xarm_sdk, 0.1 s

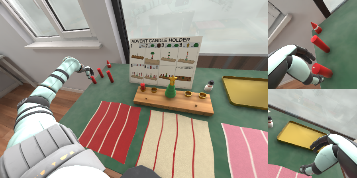R 611 -275 168, -1 34 -94, 100 3 0, 49, tips 13 8 105, 18 70 105, 3 70 105. L 395 746 73, 0 0 -100, -75 -66 0, 42, tips 12 -12 105, 18 -67 105, 3 -67 105. Base. Head 40 36. Camera 184 57 510, 46 52 -72, 62 -77 -15
right.set_servo_cartesian([611.1, -275.4, 167.9, 180.0, -20.0, 91.5])
right.set_gripper_position(522)
right.move_thumb(12.5, 8.3, 104.5)
right.move_index(17.8, 70.5, 105.5)
right.move_middle(3.4, 70.3, 105.2)
left.set_servo_cartesian([395.3, 745.8, 72.9, 179.9, 0.1, -48.8])
left.set_gripper_position(444)
left.move_thumb(12.4, -12.1, 104.5)
left.move_index(18.1, -66.8, 105.2)
left.move_middle(3.1, -66.7, 105.1)
base.move(0.0, 0.0, 0.0)
head.move(40.0, 36.0)

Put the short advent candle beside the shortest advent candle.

right.set_servo_cartesian([611.2, -275.3, 167.9, 180.0, -20.0, 91.5])
right.set_gripper_position(525)
right.move_thumb(12.6, 7.8, 104.5)
right.move_index(17.8, 70.1, 105.5)
right.move_middle(3.4, 69.7, 105.2)
left.set_servo_cartesian([394.9, 745.4, 62.0, 179.9, 0.0, -48.8])
left.set_gripper_position(443)
left.move_middle(3.2, -67.1, 105.0)
base.move(0.1, 0.0, 0.0)
